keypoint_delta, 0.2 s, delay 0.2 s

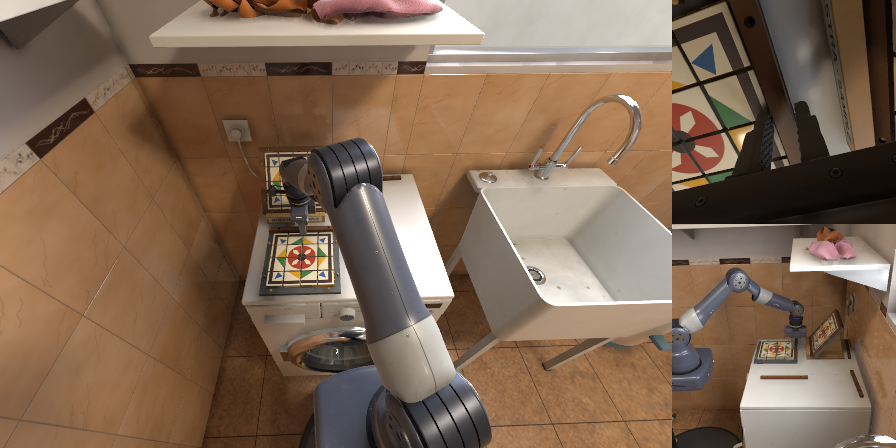R -106 672 583, 0 100 -1, -3 1 100, 23. Base. Camera 711, 0 75 66, 100 0 0

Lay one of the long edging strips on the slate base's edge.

R500491499499500524501500479 B500500500
